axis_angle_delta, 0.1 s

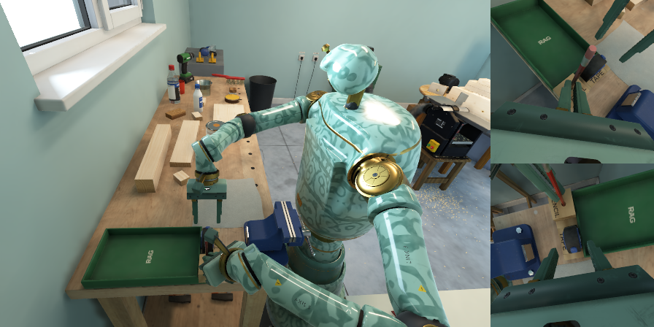R 497 153 115, 0 34 -94, 100 0 0, 56. L 487 269 91, 43 -57 -70, -79 -61 0, 7. Base. Camera 466 645 684, -11 -80 -59, -99 9 7

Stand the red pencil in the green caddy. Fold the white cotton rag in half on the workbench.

right position: -0.1 -0.9 -0.1; rotation: -0.99 0.17 0.00 0.7
left position: 0.1 0.0 -0.1; gripper: 2.5
base: 0.0 0.0 0.0
